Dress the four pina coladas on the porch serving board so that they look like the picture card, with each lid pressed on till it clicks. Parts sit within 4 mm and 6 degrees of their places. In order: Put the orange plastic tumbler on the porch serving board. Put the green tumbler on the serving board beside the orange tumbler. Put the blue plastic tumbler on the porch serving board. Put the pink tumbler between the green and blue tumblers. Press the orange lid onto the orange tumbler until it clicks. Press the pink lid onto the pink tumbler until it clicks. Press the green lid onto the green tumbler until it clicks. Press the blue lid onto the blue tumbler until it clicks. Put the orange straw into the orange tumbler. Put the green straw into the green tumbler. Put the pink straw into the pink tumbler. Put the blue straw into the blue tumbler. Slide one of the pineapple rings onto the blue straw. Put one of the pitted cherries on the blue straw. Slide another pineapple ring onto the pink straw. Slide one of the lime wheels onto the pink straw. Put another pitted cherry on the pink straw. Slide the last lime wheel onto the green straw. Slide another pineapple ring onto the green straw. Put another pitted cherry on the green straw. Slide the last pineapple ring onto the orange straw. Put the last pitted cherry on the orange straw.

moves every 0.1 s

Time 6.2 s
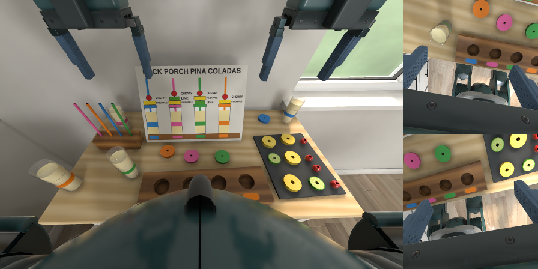C549 R548532317500600500600500502110e610511290 L461532319500600501600500501110e399510292 E500549

hold
hold
hold
hold
R506502501500501500462e505498494 L495503499500499500462e494498494
R514505502500503500500e511496487 L488507499e487496487
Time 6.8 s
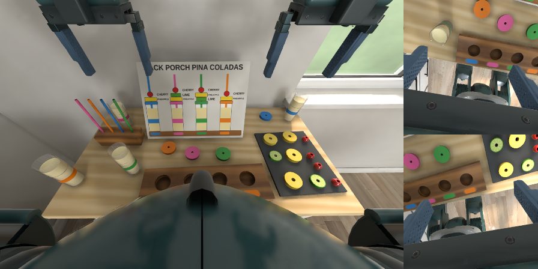C549 R550532317500600500600500500105e611510288 L460532319500600501600500501105e398510292 E500550

R526509504500506500500e519495477 L477514497500498500500e478501480
R537512505500508500500e524497469 L467520495500496500500e472511477
R545516503500510500500e526502465 L459525493500495500500e468520473
R550518501500511500500e526511466 L455527492500495500500e467523469
R552518497500511500500e525519468 L455527490500495500500e469523466
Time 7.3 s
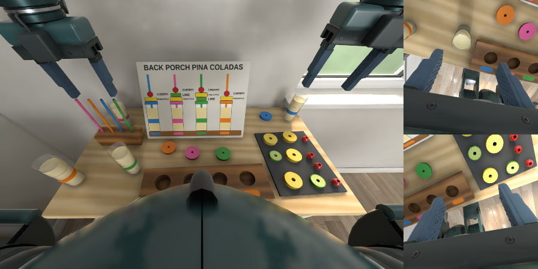C549 R572540319499600500599501483072e624511273 L440544316501600501600499508072e383517278 E500550

R552519493500511500500 L455528489499494501500e472523463
R551519488500512499500 L455528488499494501500
R549518485500512499500 L455528486500495500500
R545517483500511500500 L456528484500495500500
R539515483500509500500 L456528482499495501500
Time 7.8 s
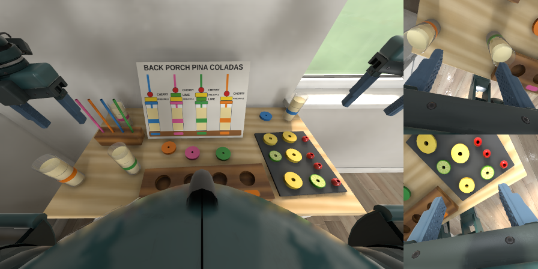C549 R598550312499600500593501463072e634525255 L416560308501600500598499518072e371529256 E500550

R527510487499506499500 L458527482499495501500
R517506492499504499500 L458527480500495500500
R507503496 L460524479500496500500
L465519480500497501500
R500500500 L475512485500498501500
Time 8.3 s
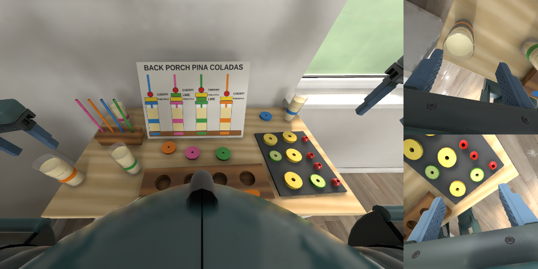C549 R605552309500600500591500458072e636529248 L397571299500600500597500525072e368536232 E500550

L485507491
L493503496
hold
hold
L500505500
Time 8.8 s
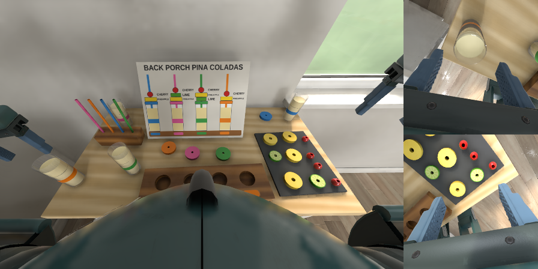C549 R605552309500600500591500458072e636529248 L393574296500600500597500526072e368537227 E500550

L499512500
L498524499e502503495
L499532500e502505494
L500534500
L500531500
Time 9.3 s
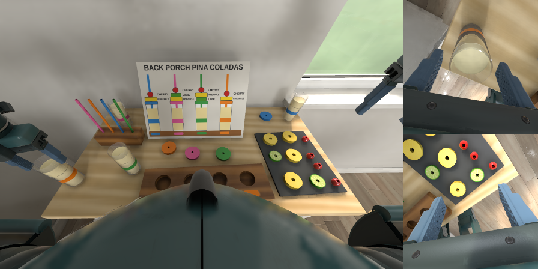C549 R605552309500600500591500458072e636529248 L393588296500600500597500526072e368538225 E500550

L499524500
L500515500
L500507500
hold
hold
L500500500500500500473
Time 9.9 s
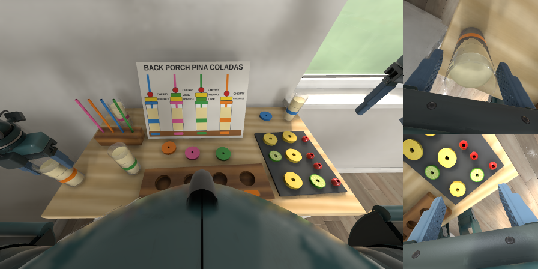C549 R605552309500600500591500458072e636529248 L392594296500600500597500526072e368538224 E500550

hold
hold
hold
hold
hold
L500499500500500500491
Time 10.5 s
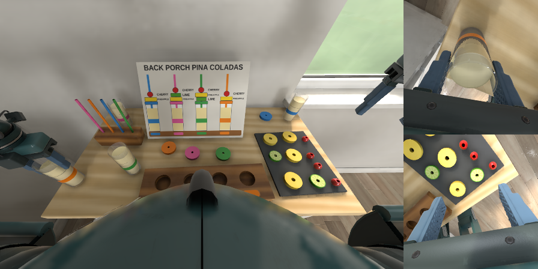C549 R605552309500600500591500458072e636529248 L392594296500600500597500526053e368538224 E500550

L500495500
L500489500
L504484502
L509478504
L515468508
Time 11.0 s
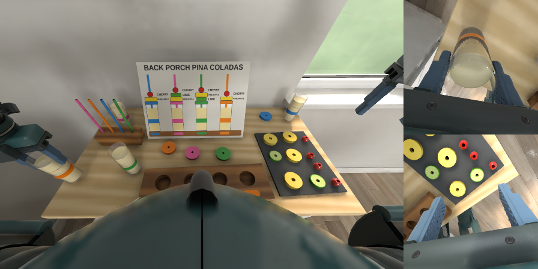C549 R605552309500600500591500458072e636529248 L395586297500600500597500526053e368538226 E500550

L520459511
L525454512
L529455512
L534458511
L539461510
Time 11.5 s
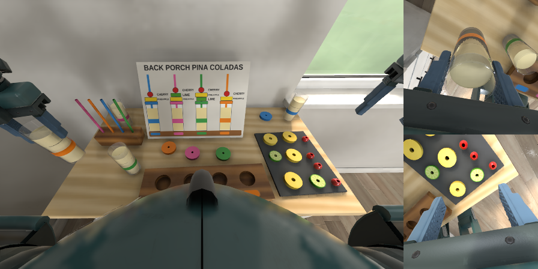C549 R605552309500600500591500458072e636529248 L410563303500600500597500526053e368533243 E500550

L544468509e509481543
L548474508
L552481506
L555489504
L556496502
